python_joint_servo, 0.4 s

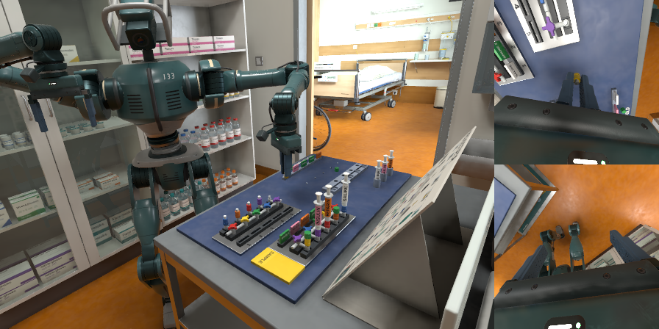R joints 130 53 -103 116 -60 97 -117, 361 -208 312, 0 0 -100, 0 -100 0, 110. L joints 101 72 -109 105 -89 81 130, 423 372 104, 0 0 -100, -99 -11 0, 12. Torso joints 390. Base. Camera 1207 87 465, -91 19 -37, 23 97 -7
right.servo_j([2.267, 0.917, -1.792, 2.024, -1.050, 1.695, -2.048])
right.gripper.move(0.110)
left.servo_j([1.758, 1.251, -1.900, 1.841, -1.554, 1.410, 2.265])
left.gripper.move(0.012)
torso.move(0.390)
base.move(0.000, 0.000, 0.000)

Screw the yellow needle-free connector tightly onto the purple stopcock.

right.servo_j([2.268, 0.916, -1.791, 2.024, -1.048, 1.696, -2.048])
left.servo_j([1.702, 1.037, -1.875, 1.752, -1.538, 1.371, 2.794])
left.gripper.move(0.010)
